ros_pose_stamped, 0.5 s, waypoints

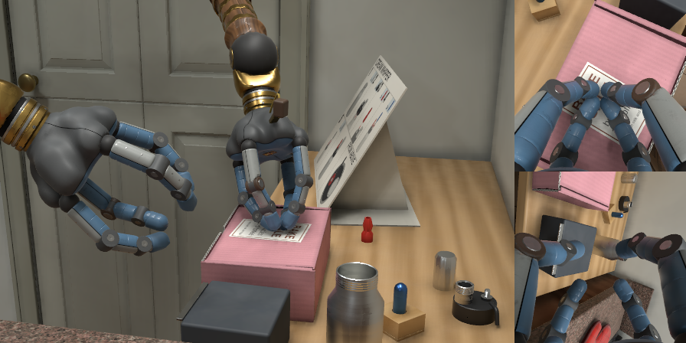R 642 -262 193, 76 30 -58, 64 -51 57, 60, tips 0 -40 179, 40 0 179, 0 40 179, -40 0 179. L 732 -26 98, 26 -51 -82, -36 -84 40, 7, tips 0 15 179, 16 0 179, 2 -11 177, -11 2 177. Base. Camera 934 -1014 494, -22 93 -30, 97 23 0
right_pose: {position: {x: 0.6415, y: -0.2617, z: 0.1929}, orientation: {x: 0.744, y: 0.488, z: 0.448, w: 0.092}}
right_gripper: {position: 0.0601}
right_thumb: {thumb_x: 0.0000, thumb_y: -0.0398, thumb_z: 0.1790}
right_index: {index_x: 0.0398, index_y: -0.0003, index_z: 0.1788}
right_middle: {middle_x: 0.0002, middle_y: 0.0398, middle_z: 0.1790}
right_ring: {ring_x: -0.0399, ring_y: -0.0002, ring_z: 0.1786}
left_pose: {position: {x: 0.7322, y: -0.0259, z: 0.0977}, orientation: {x: 0.943, y: -0.146, z: 0.178, w: 0.242}}
left_gripper: {position: 0.0065}
left_thumb: {thumb_x: 0.0000, thumb_y: 0.0149, thumb_z: 0.1788}
left_index: {index_x: 0.0155, index_y: 0.0003, index_z: 0.1794}
left_middle: {middle_x: 0.0020, middle_y: -0.0112, middle_z: 0.1768}
left_ring: {ring_x: -0.0112, ring_y: 0.0018, ring_z: 0.1770}
base: {forward: 0.0000, left: 0.0000, turn_left: 0.000}

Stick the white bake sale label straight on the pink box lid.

right_pose: {position: {x: 0.6424, y: -0.2621, z: 0.1921}, orientation: {x: 0.744, y: 0.488, z: 0.447, w: 0.092}}
right_gripper: {position: 0.0606}
right_thumb: {thumb_x: 0.0000, thumb_y: -0.0403, thumb_z: 0.1793}
right_index: {index_x: 0.0399, index_y: -0.0003, index_z: 0.1787}
right_middle: {middle_x: 0.0002, middle_y: 0.0401, middle_z: 0.1793}
right_ring: {ring_x: -0.0393, ring_y: 0.0001, ring_z: 0.1792}
left_pose: {position: {x: 0.7247, y: -0.0257, z: 0.1117}, orientation: {x: 0.943, y: -0.146, z: 0.176, w: 0.241}}
left_gripper: {position: 0.0125}
left_thumb: {thumb_x: 0.0000, thumb_y: 0.0147, thumb_z: 0.1787}
left_index: {index_x: 0.0152, index_y: 0.0001, index_z: 0.1792}
left_middle: {middle_x: -0.0009, middle_y: -0.0164, middle_z: 0.1796}
left_ring: {ring_x: -0.0170, ring_y: -0.0012, ring_z: 0.1800}
base: {forward: 0.0000, left: -0.0001, turn_left: 0.000}
